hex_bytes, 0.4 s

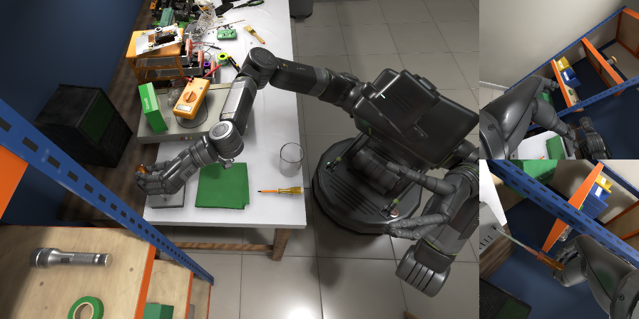R -273 582 305, -96 18 22, -20 9 -97, 15, tips 16 30 124, 21 59 125, 5 60 124, -13 59 121, -28 57 110. L 252 481 194, -98 -5 22, 22 -8 97, 96, tips 15 12 123, 21 -106 124, 4 -106 125, -13 -107 122, -28 -104 102. Camera 1530, -6 86 51, 100 7 0

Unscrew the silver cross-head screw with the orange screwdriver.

83D7FF8096CF7F87BEFF88008008008008008008008008008008008008008008008027FD7F7800800800000800800800800800800800800800800800800800800800
